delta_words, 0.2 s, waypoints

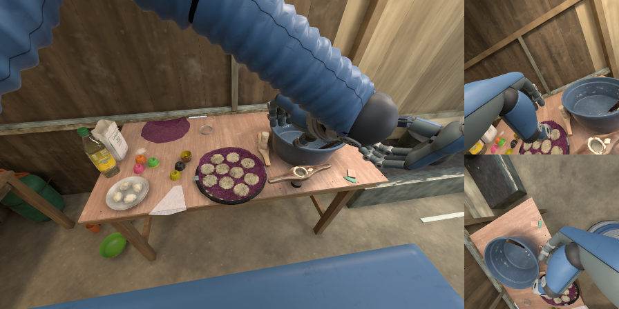R 491 396 508, -57 26 78, 25 96 -14, 60, tips 27 32 198, 37 118 199, 7 117 199, -22 119 194. L 195 362 486, 1 92 39, 27 37 -89, 59, tips 27 -33 198, 37 -118 200, 7 -117 199, -22 -119 194. Camera 734, 0 70 72, 100 0 0

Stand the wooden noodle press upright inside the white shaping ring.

R down 36 tipaway 0 close 1i500500500m500500500r500500500 L down 36 tipaway 0 open 1t500500500i500500500m500500500r500500500
